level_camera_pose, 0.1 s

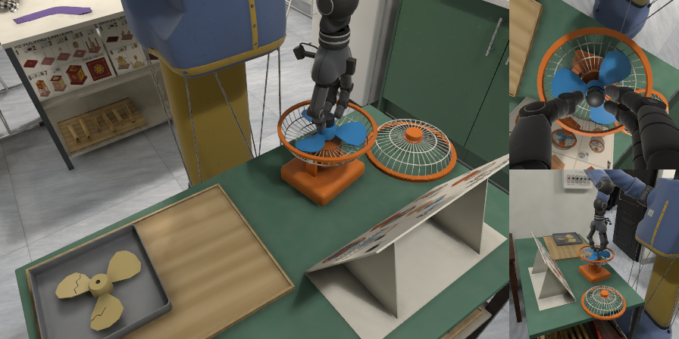R 137 552 732, 0 100 0, 57 0 82, 36, tips 0 -30 177, 15 28 178, -15 29 178. Camera 755, -4 70 71, 100 5 0
R534638433500600500557500582036t500500500i500500500m500500500

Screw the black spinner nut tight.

R535638433501600500518500598036t500500499m500501500
